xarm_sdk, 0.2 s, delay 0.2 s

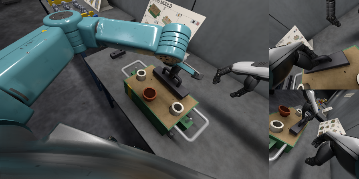R 441 -230 202, 0 1 -100, 71 71 0, 53, tips 15 13 125, 24 80 125, 6 81 125. L 459 -39 181, 0 0 -100, -96 29 0, 0, tips 16 -41 123, 25 -49 125, 7 -47 123. Base. Camera 128 21 526, 52 17 -84, 30 -95 0
right.set_servo_cartesian([440.9, -229.6, 201.8, 179.8, -0.4, 134.9])
right.set_gripper_position(467)
right.move_thumb(14.6, 12.8, 124.5)
right.move_index(24.1, 80.4, 125.5)
right.move_middle(6.4, 80.7, 125.2)
left.set_servo_cartesian([458.8, -38.7, 181.4, 180.0, 0.1, -107.0])
left.set_gripper_position(0)
left.move_thumb(15.5, -41.2, 123.0)
left.move_index(25.4, -48.7, 125.1)
left.move_middle(7.4, -47.3, 123.1)
base.move(0.0, 0.0, 0.0)

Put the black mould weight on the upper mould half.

right.set_servo_cartesian([440.0, -229.5, 202.3, 179.8, -0.4, 134.9])
right.set_gripper_position(473)
right.move_thumb(14.8, 12.3, 124.5)
right.move_index(24.1, 81.2, 125.5)
right.move_middle(6.3, 80.9, 125.1)
left.set_servo_cartesian([458.4, -37.7, 180.2, 179.9, 0.1, -104.7])
left.move_thumb(19.5, -70.8, 107.2)
left.move_index(18.4, -32.8, 117.5)
left.move_middle(4.9, -37.9, 117.2)
base.move(-0.2, 0.1, 0.0)
